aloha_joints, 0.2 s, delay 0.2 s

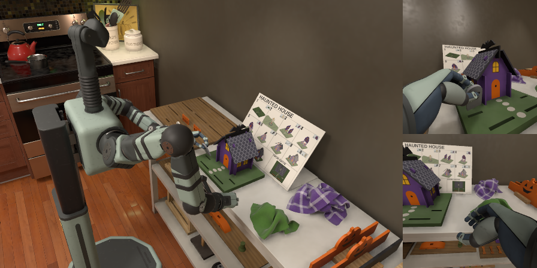R joints 153 47 -53 121 -53 1 -22, 400 -392 82, 30 64 -70, 91 -42 0, 28, tips 13 19 104, 18 59 106, 3 60 105, -10 60 102. L joints 54 36 91 110 -20 26 -74, 511 -60 82, 24 -85 -47, -90 -1 -44, 1, tips 13 -35 104, 18 -49 105, 4 -48 103, -10 -55 103. Torso joints 727. Base. Camera -160 -1091 943, 45 71 -54, 85 -52 3
[0.948, 0.636, 1.595, 1.918, -0.357, 0.456, -1.294, 0.01, 0.013, -0.035, 0.104, 0.018, -0.049, 0.105, 0.004, -0.048, 0.103, -0.010, -0.055, 0.103, 2.673, 0.821, -0.924, 2.111, -0.933, 0.019, -0.388, 0.35, 0.013, 0.019, 0.104, 0.018, 0.059, 0.106, 0.003, 0.060, 0.105, -0.010, 0.060, 0.102, 0.727, 0.000, 0.000, 0.000]

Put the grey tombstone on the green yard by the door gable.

[0.934, 0.639, 1.578, 1.895, -0.395, 0.379, -1.333, 0.00, 0.013, -0.049, 0.098, 0.018, -0.043, 0.104, 0.004, -0.041, 0.100, -0.010, -0.055, 0.103, 2.673, 0.821, -0.924, 2.111, -0.933, 0.019, -0.388, 0.35, 0.013, 0.019, 0.104, 0.018, 0.059, 0.106, 0.004, 0.060, 0.105, -0.010, 0.060, 0.102, 0.727, 0.000, 0.000, 0.000]
